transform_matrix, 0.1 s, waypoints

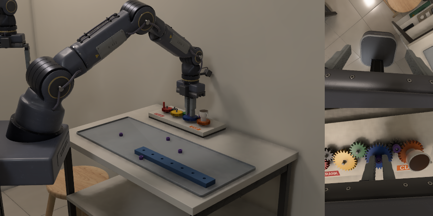R 401 -647 59, -1 0 -100, -77 -64 0, 13. L 445 27 242, 0 0 -100, 0 -100 0, 110. Base. Camera -1173 -499 615, 95 -2 -32, -3 -100 -1
right matrix: 0.642 -0.766 -0.005 0.401 -0.766 -0.642 0.002 -0.647 -0.005 0.003 -1.000 0.059; gripper: 0.013
left matrix: 1.000 0.000 -0.002 0.445 0.000 -1.000 0.001 0.027 -0.002 -0.001 -1.000 0.242; gripper: 0.110
base: 0.000 0.000 0.000

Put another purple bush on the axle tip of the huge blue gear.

right matrix: 0.647 -0.762 -0.002 0.401 -0.762 -0.647 0.001 -0.647 -0.002 0.001 -1.000 0.058; gripper: 0.027
left matrix: 1.000 0.000 -0.001 0.445 0.000 -1.000 0.001 0.028 -0.001 -0.001 -1.000 0.242
base: 0.001 0.000 0.001
